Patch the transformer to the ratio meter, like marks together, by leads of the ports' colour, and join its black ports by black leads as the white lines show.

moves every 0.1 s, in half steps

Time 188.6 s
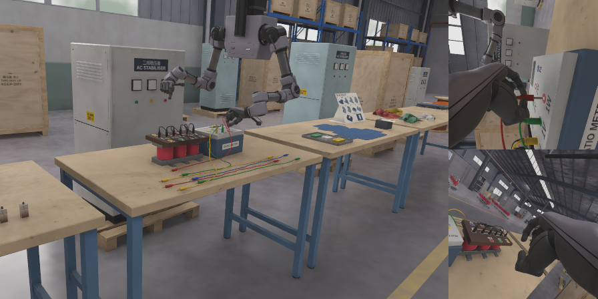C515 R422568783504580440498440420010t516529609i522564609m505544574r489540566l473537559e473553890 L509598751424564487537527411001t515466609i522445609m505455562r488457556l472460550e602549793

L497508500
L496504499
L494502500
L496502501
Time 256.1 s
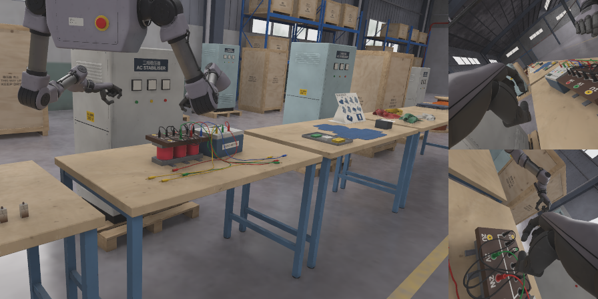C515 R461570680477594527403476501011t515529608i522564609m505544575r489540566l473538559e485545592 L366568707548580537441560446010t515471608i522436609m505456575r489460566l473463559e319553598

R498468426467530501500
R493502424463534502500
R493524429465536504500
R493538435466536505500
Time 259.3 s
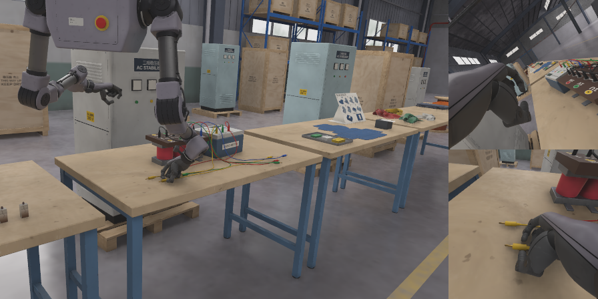C515 R445640618464587467450511586010t515529608i522563609m505544574r489540566l473538559e458550550 L366568707548580537441560446010t515471608i522436609m505456575r489460566l473463559e319553598

Ri500499501
Rt500505500i499496500
Ri500495500
Ri500495500
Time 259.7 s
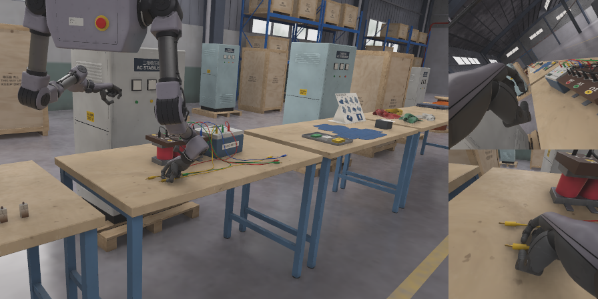C515 R445640618464587468450511586007t516531608i522561609m505544574r489540566l473538559e458550550 L366568707548580537441560446010t515471608i522436609m505456575r489460566l473463559e319553598

Ri500496500
Rt500502500i500496500
Rt500500501i500498501
Rt500504499i500496498m500500499r500500499l500500499
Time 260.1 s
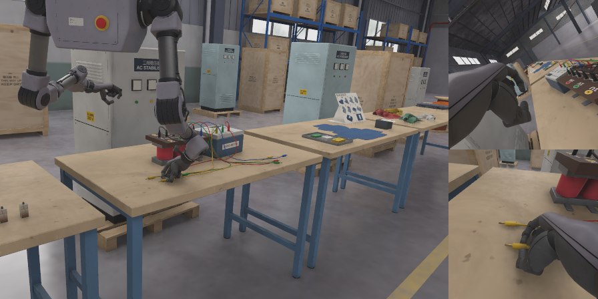C515 R445640618464587468450511586002t516533608i522557610m505544574r489540566l473538559e458550550 L366568707548580537441560446010t515471608i522436609m505456575r489460566l473463559e319553598

Rt501510496i499490495m500500497r500500497l500500497
Rt501514494i499487492
Rm500500497r500500497
R500498500i499488493m500500497r500500497l500500498
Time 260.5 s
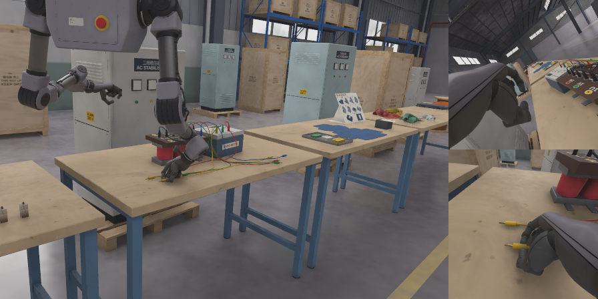C515 R445640617464587467450511586000t516534607i522555609m505544571r489540563l473538557e458550550 L366568707548580537441560446010t515471608i522436609m505456575r489460566l473463559e319553598

R500492500t502514494m500500497l500500498
R500484500i499488493m500500497r500500497l500500498
R500478500t503510496i500491495m500500497l500500498
R500484500t502506497i499495497m500500497r500501497l500501498
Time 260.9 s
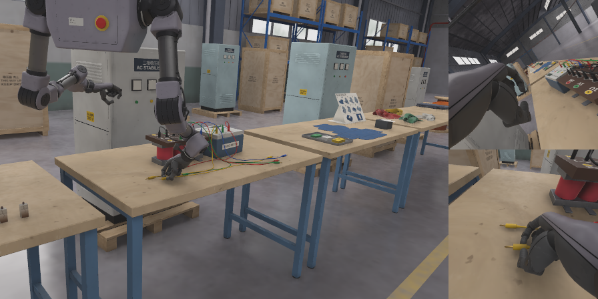C515 R445638618464587467450511586000t514535608i522554609m505544568r489540560l473538555e458550549 L366568707548580537441560446010t515471608i522436609m505456575r489460566l473463559e319553598

Rm500500497l500501498
Rm500500497r500501498l500501498
Rt502506498r500501498
R500496500
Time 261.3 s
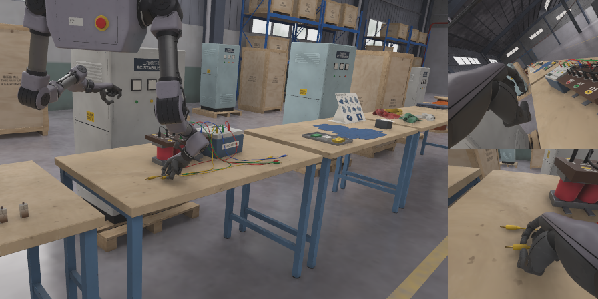C515 R445636618464587467450511586000t514534608i522555609m505544564r488542557l473539552e458550548 L366568707548580537441560446010t515471608i522436609m505456575r489460566l473463559e319553598

R501478501m500501499r500501499l500501499
R501458501
R500438506
R498422510504496499500
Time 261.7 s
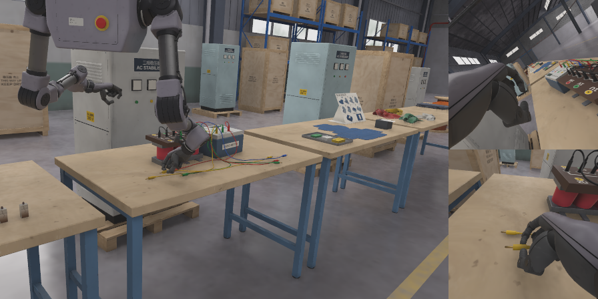C515 R445628618464587467450511586001t514534608i522555609m505545563r488542556l472540551e460548544 L366568707548580537441560446010t515471608i522436609m505456575r489460566l473463559e319553598

R497410523516490496500t502507497i499494497
R495404530527484493500t502509496i499492496
R494410534533478493500t502510495i499491495
R495420538535476493500t503511495i499490494
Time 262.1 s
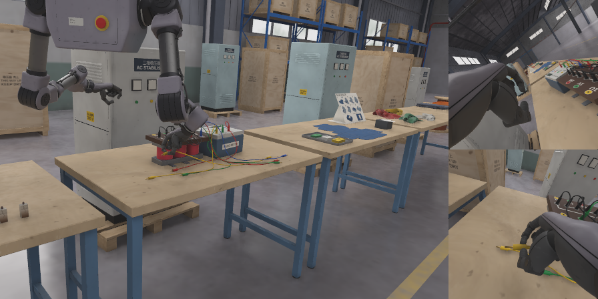C515 R445609624471594480441499581000t514534608i522554609m505545563r488542556l472540551e461545539 L366568707548580537441560446010t515471608i522436609m505456575r489460566l473463559e319553598

R495432541537478492500t503513494i499489493
R494442542537478492500t504514493i499488492
R492448544538478494500
R494454545535478493500
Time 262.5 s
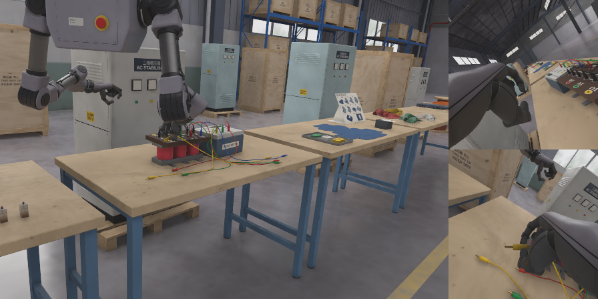C515 R444597633478598499429485569000t514535608i522554609m505545563r488542556l472540551e463545540 L366568707548580537441560446010t515471608i522436609m505456575r489460566l473463559e319553598

R495462544535478493500
R494466545537478492500t503509496i499491495r500501500l500501500
R495472547537478492500t503511495i499490494
R494476548537478492500t503509496i499491495
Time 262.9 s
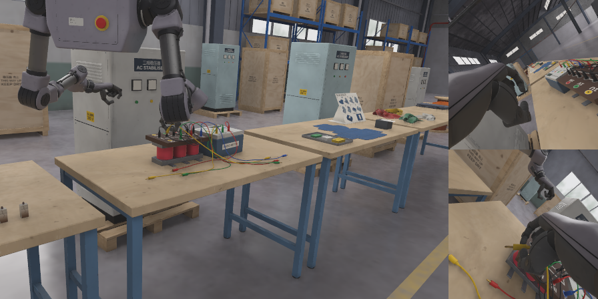C515 R443588645482595525416472547000t514535608i522554609m505545563r488543556l472541551e464547544 L366568707548580537441560446010t515471608i522436609m505456575r489460566l473463559e319553598

R495480549537478492500t503508496i499492495
R494484548537478492500t503507497i500494496m500500499
R494490548535478493500t503506498i500494497
R494492551537478492500
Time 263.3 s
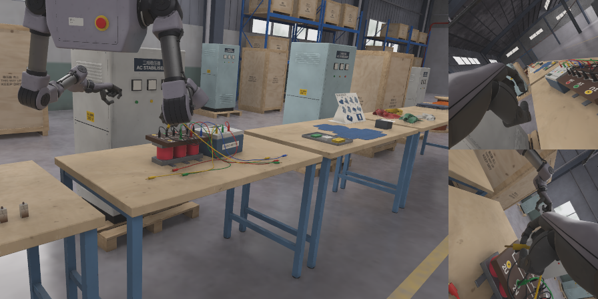C515 R441584657482586547409467524000t514534608i522555609m505545562r488543556l472541551e464550551 L366568707548580537441560446010t515471608i522436609m505456575r489460566l473463559e319553598

R494498551537478492500t502506497
R494504551537478492500
R495512549536478491500
R496520548531480492500
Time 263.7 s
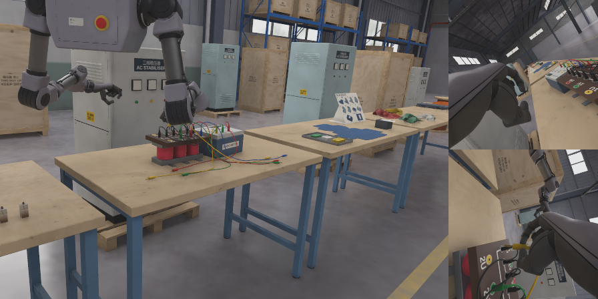C515 R440584667478574564405469502001t515534608i522555609m505545562r488543556l472541551e465552560 L366568707548580537441560446010t515471608i522436609m505456575r489460566l473463559e319553598

R497534542523486495500
R495544535511494497500
R497546523504498499500
R498538510t501508497i499493496m500500501
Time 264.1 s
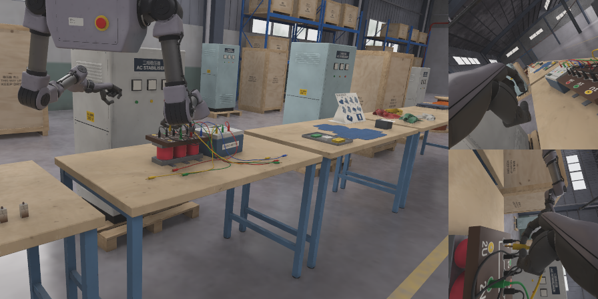C515 R439591676474565572404473490001t515534608i522555609m505545562r488543556l472541551e463554568 L366568707548580537441560446010t515471608i522436609m505456575r489460566l473463559e319553598

R501522501t501507497i499494496
Rt501506497
hold
hold
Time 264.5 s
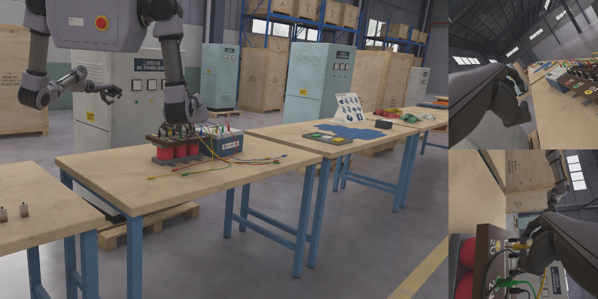C515 R439595677475565572404473490001t514534608i522554609m505545563r488543556l472541551e462554569 L366568707548580537441560446010t515471608i522436609m505456575r489460566l473463559e319553598

R501510496
R503520494
R501518496
R499508501
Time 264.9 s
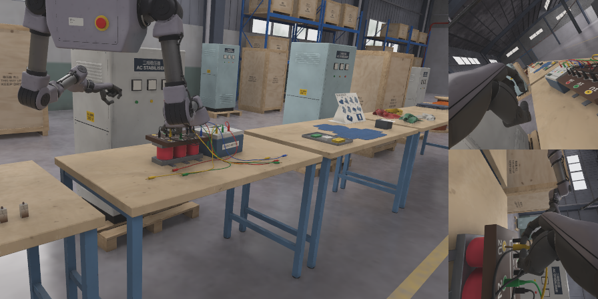C515 R440598676475565572404473490001t514534608i522554609m505545563r488543556l472541551e462554569 L366568707548580537441560446010t515471608i522436609m505456575r489460566l473463559e319553598

R496504504
R497504503
R499504501
R499504501
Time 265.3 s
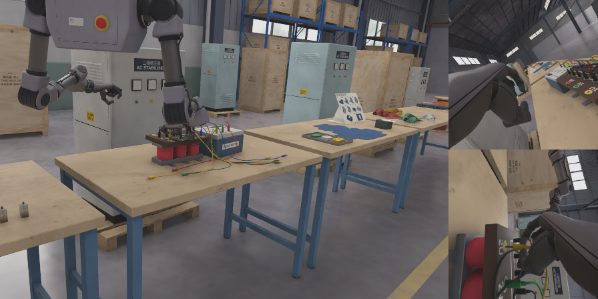C515 R439599677475565572404473490001t514534608i522554609m505545563r488543556l472541551e462554570 L366568707548580537441560446010t515471608i522436609m505456575r489460566l473463559e319553598

hold
R501504499
R504502493
R504502490
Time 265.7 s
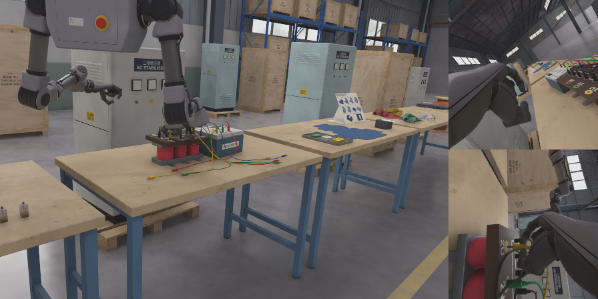C515 R439599676475565572404473490001t514534608i522555609m505545563r488543556l472541551e462554569 L366568707548580537441560446010t515471608i522436609m505456575r489460566l473463559e319553598

hold
hold
R501500499
hold
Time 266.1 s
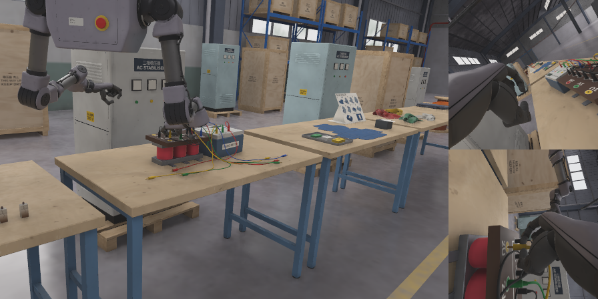C515 R440600675475565572404473490001t514534608i522555609m505545563r488543556l472541551e462554569 L366568707548580537441560446010t515471608i522436609m505456575r489460566l473463559e319553598

hold
hold
R500500497497500500500t502507497
R500500494496500499500t502508497i499493496
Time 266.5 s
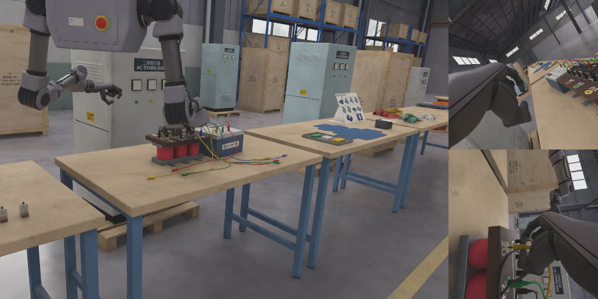C515 R440600675475566571404473490001t514534608i522555609m505545563r488543556l472541551e462554569 L366568707548580537441560446010t515471608i522436609m505456575r489460566l473463559e319553598

R502500493493500498500
R503502494490500498500
R501504499486502500500t503509497i499492496
R500504500482502498500t503509496
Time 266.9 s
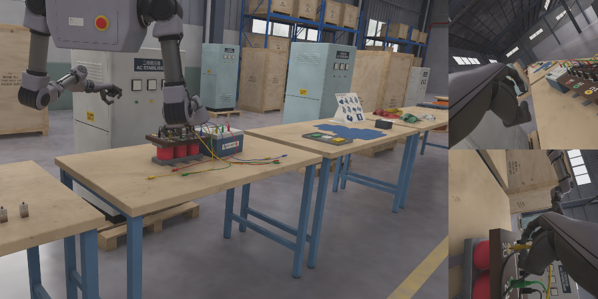C515 R440600674475571567404473493001t513534608i522555610m505545563r488543556l472541551e462554569 L366568707548580537441560446010t515471608i522436609m505456575r489460566l473463559e319553598

R500506500477502497500t503511495i499490494
R499508501472502497500t504513494i499488493
R499508501467502498500t504515493i499486491
R499504501466502497500t505516492i499484490
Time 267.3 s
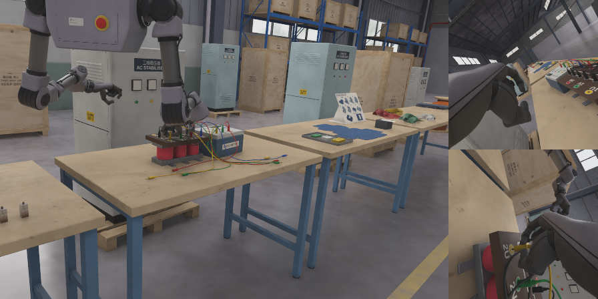C515 R440602674478584549403475500000t513535608i522555610m505545563r488543556l472541551e459555575 L366568708548580537441560446010t515471608i522436609m505456575r489460566l473463559e319553598

R500504500463502497500t506518491i499483488
R500504497466502497500i499483488
R501508496479502498500i499482487
R502514493t506519490i499481486
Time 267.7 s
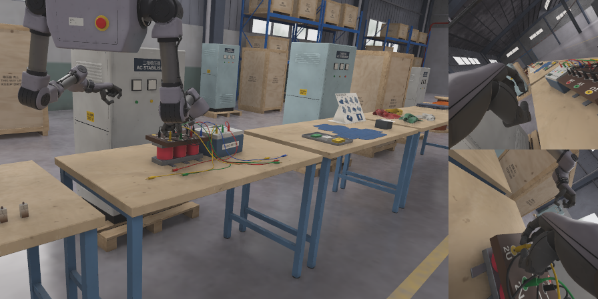C515 R440602674480592533403477506000t513535608i522555611m505545563r488543556l472541551e456555582 L366568708548580537441561446010t515471608i522436609m505456575r489460566l473463559e319553598

R500520492497500500500
R500522494
R501524496
R501522496
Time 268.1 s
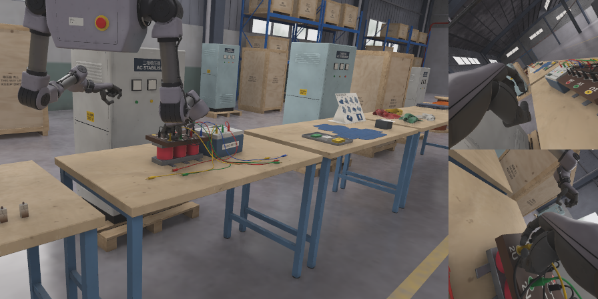C515 R440605672480593532403477506000t512536608i521553609m505545562r488544556l472541551e456555581 L366568707548580537441560446010t515471608i522436609m505456575r489460566l473463559e319553598

R501520496
Rt506518491i499491495
Rt506519491i499490494
Ri499489493
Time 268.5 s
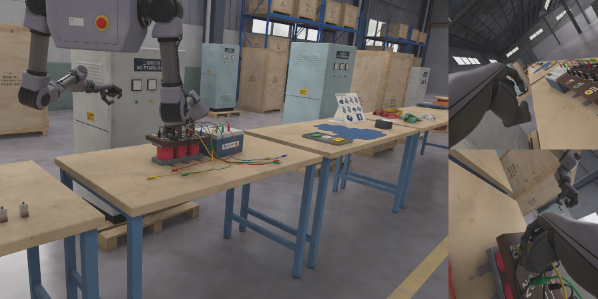C515 R441605672480592533403477506000t512539608i521545606m505547563r488544556l472541551e456555581 L366568707548580537441561446010t515471608i522436609m505456575r489460566l473463559e319553598

Rm500498500 L499498499
R496510499t506512494i500496496m500499501r500498502l500499502 L496490496493496498500
R497502500t504500499i501509501m500498505r500499505l500499504 L492486491484492498500
R497502500t504491501i502518502m500497510r500497508l501498507 L486492486476486498500
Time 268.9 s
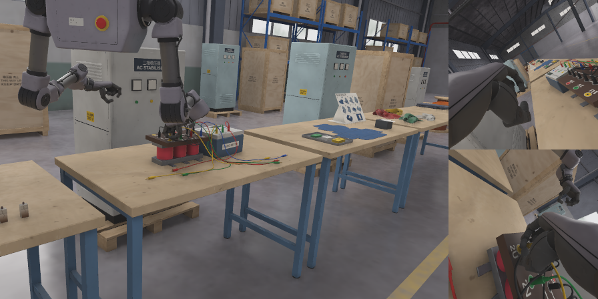C515 R441605672480593532403477506000t513539607i521549607m505546565r488542559l472540554e457555581 L365566706547582533444557439010t515471608i522436609m505456575r489460566l473463559e319553598

R499500499t503490502i501518503m500498507r500499507l500499505 L482504484470480498500
R503488492t501491501i501513503m500499506r500499507l500499504 L479516481466474497500
R506472483t500496500m500500505r500499506l500499502 L476520481463470497500
R512450478503502500500i500501500m500499508r500499505 L473520481465468495500
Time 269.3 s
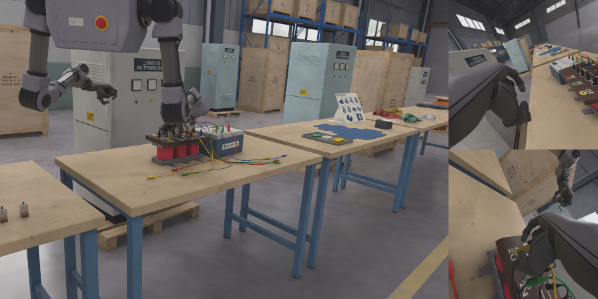C515 R442600669480593532403477507011t516529608i522565610m505544573r489540568l473538559e458555579 L360570702545587520460539417010t515471608i522436609m505456575r489460566l473463559e322554594

R517432478501504501500m500499503r500500501 L473520481468464495500
R517416480500504503500r500500498 L472522480468462495500
R517410489499508504500m500500498 L472520480470462495500
R515414510497518511500r500500498 L468518481473460495500
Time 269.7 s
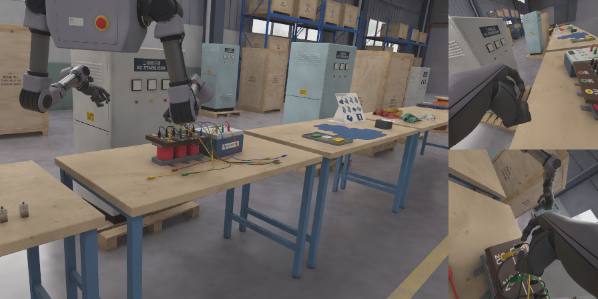C515 R445584666480592533404476511010t515529608i522564610m505543575r489540567l473538559e467553572 L355574698544589512483522404010t515471608i522436609m505456575r489460566l473463559e325554589

R515426527495528518500 L469518480475458494500
R513444543497536523500 L469516480476456495500
R509468550497538525500 L468512481479458495500
R508482554497538525500 L464512480482456495500
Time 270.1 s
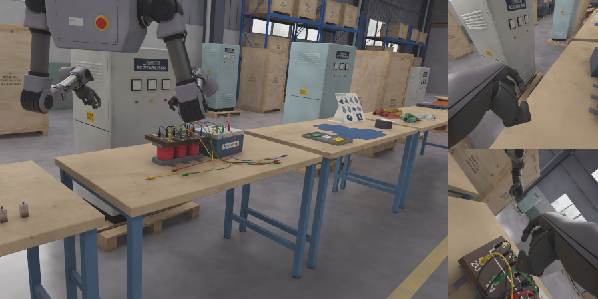C515 R448572676474590536416460538010t515529608i522564610m505543575r489540566l473538559e475551573 L346577693544589511520502402010t515471608i522436609m505456575r489460566l473463559e329554585

R508488554497536525500 L465510478485456496500
R509492552498536527500 L468508478485454496500
R509494555498536527500 L465508478487452496500
R508494551500534525500 L464506477490454496500
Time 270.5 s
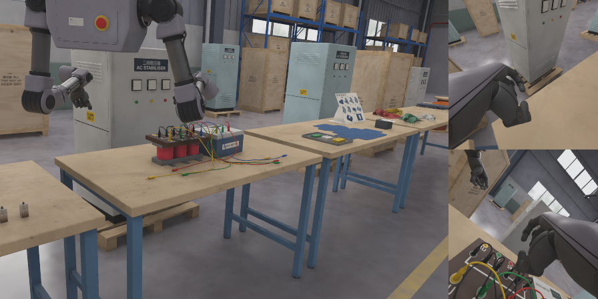C515 R450570688466585542438447558010t515529608i522564610m505543575r489540566l473538559e473552576 L339579688543589517552491415010t515471608i522436609m505456575r489460566l473463559e332554580

R506494547500532523500 L462504475492452497500
R505498537500526520500 L464500474494452497500
R505498528501518516500 L464498474497452497500
R501500516500510508500 L462498473499452499500
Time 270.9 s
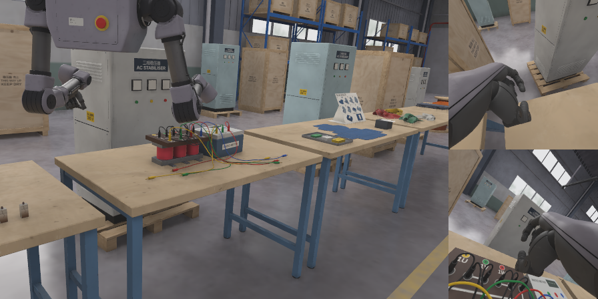C515 R451569695462580547457440567010t515529608i522564610m505543575r489540566l473538559e469553578 L330579683537588529578487439010t515471608i522436609m505456575r489460566l473463559e336554575

R500500506 L462496473500452500500
L465492473503454500500
L468492473503458500500
L472492477504464501500
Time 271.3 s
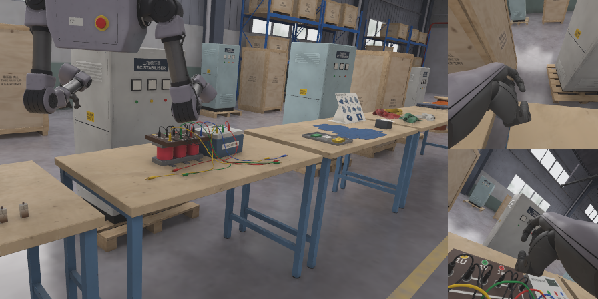C515 R451569695463580547457440568010t515529608i522564610m505543575r489540566l473538559e468553578 L323577678527588540593487465010t515471608i522436609m505456575r489460566l473463559e339553571

L479492481504472501500
L490496490501484501500
hold
L499500501
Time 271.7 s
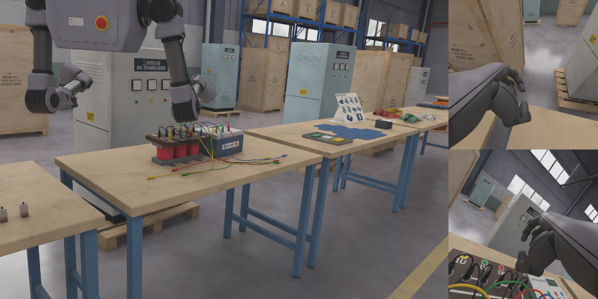C515 R451568696463580547457440568010t515529608i522564610m505543575r489540566l473538559e468553578 L320576676521587544597489477010t515471608i522436609m505456575r489460566l473463559e341552570

hold
hold
B501498500
B503494499
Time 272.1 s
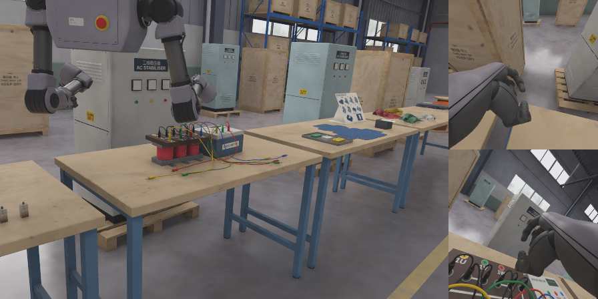C515 R451569696463580547457440568010t515529608i522564610m505543575r489540566l473538559e468553578 L320576676521587544597489477010t515471608i522436609m505456575r489460566l473463559e341552570

B506490498
B508485497
B510481496
B512477495
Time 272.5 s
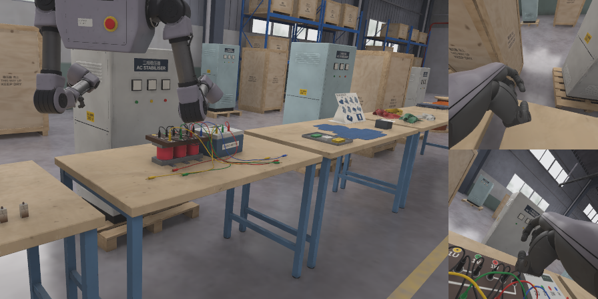C515 R460569698463580548458440568010t515529608i522564610m505543575r489540566l473538559e475553580 L329576679521587544596489476010t515471608i522436609m505456575r489460566l473463559e347552572

B515474495
B517470494
B519465493
B521462493
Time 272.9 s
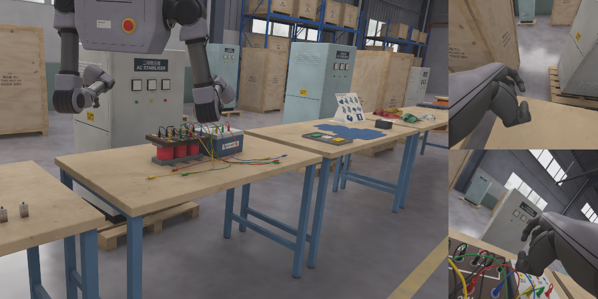C515 R474569702464580548459440569010t515529608i522564610m505543575r489540566l473538559e488553584 L343576685522587544596489475010t515471608i522436609m505456575r489460566l473463559e361552579

B522459492
B524455491
B526451490
B527450490
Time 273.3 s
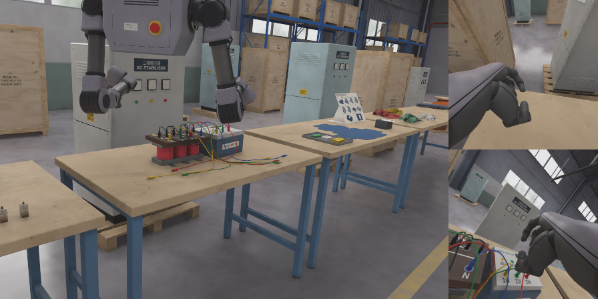C515 R498569707465580549461440570010t515529608i522564610m505543575r489540566l473538559e509553589 L366576694523587543595489472010t515471608i522436609m505456575r489460566l473463559e382552587

B529448490
B530445489
B531443489
B532439488
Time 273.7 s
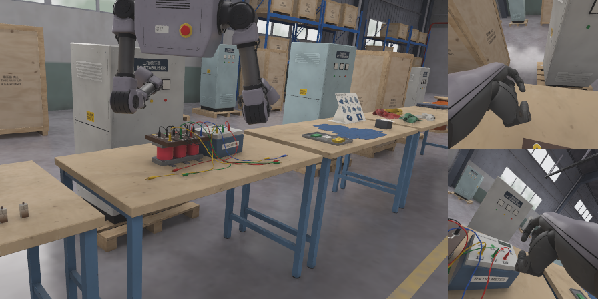C515 R527569713467580550463440571010t515529608i522564610m505543575r489540566l473538559e535553595 L395576704524587542594489469010t515471608i522436609m505456575r489460566l473463559e407552597

B533438488
B533438488
B535435487
B535435487
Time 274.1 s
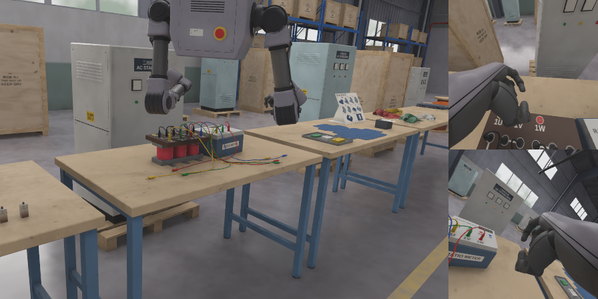C515 R567568719469580552466440572010t515529608i522564610m505543575r489540566l473538559e565553600 L434576716526587541593489465010t515471608i522436609m505456575r489460566l473463559e437552607

B535434487
B536434487
B535435487
B535434487
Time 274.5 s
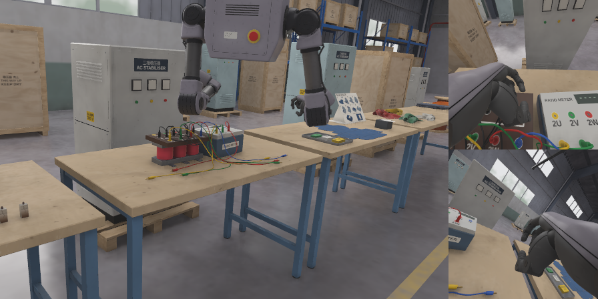C515 R602569723471580553469440574010t515529608i522564610m505543575r489540566l473538559e596553604 L470576726528587540592489461010t515471608i522436609m505456575r489460566l473463559e469552616

B536433487
B536434487
B534437487
B534437487
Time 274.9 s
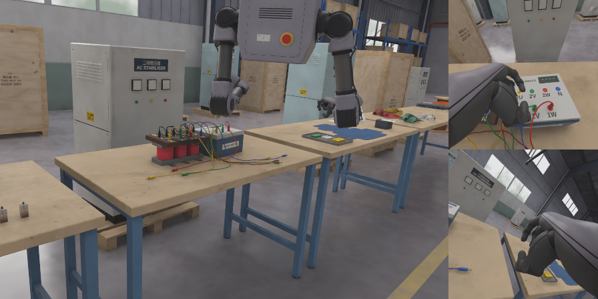C515 R634569726473580554472440575010t515529608i522564610m505543575r489540566l473538559e627553607 L501576733529587539590489458010t515471608i522436609m505456575r489460566l473463559e501552624

B533439488
B532440489
B531442489
B529445489
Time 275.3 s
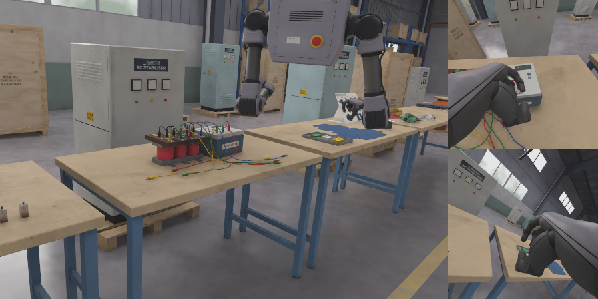C515 R667568727475580555474440576010t515529608i522564610m505543575r489540566l473538559e656553609 L535576739531587538589489455010t515471608i522436609m505456575r489460566l473463559e530552631

B528447489
B527449490
B526454491
B524457491
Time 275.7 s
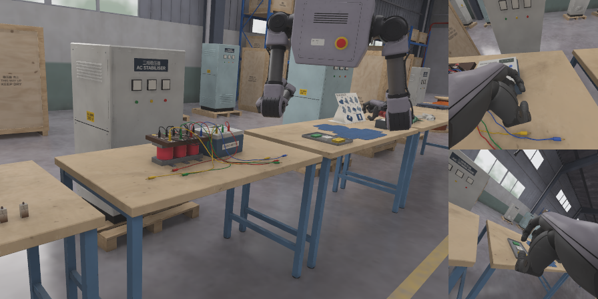C515 R695568727477580556477440576010t515529608i522564610m505543575r489540566l473538559e680553610 L563576743532587537587489452010t515471608i522436609m505456575r489460566l473463559e555552635

B523459492
B520463493
B518467493
B516471494
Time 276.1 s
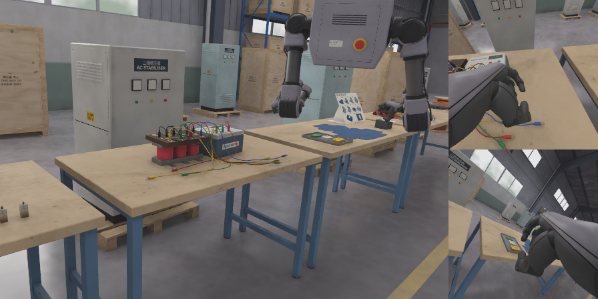C515 R718569727478580556479440577010t515529608i522564610m505543575r489540566l473538559e699553610 L587576746532587536586489450010t515471608i522436609m505456575r489460566l473463559e574552638

B514474495
B512478496
B510482496
L500500500 B508486497
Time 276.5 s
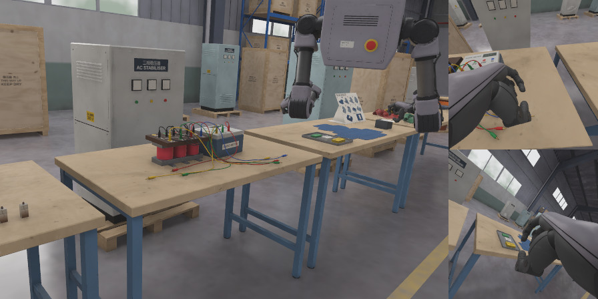C515 R730568727479580556480440577010t515529608i522564610m505543575r489540566l473538559e710553610 L599576748533587536585489449010t515471608i522436609m505456575r489460566l473463559e586552640

B506492498
hold
hold
hold
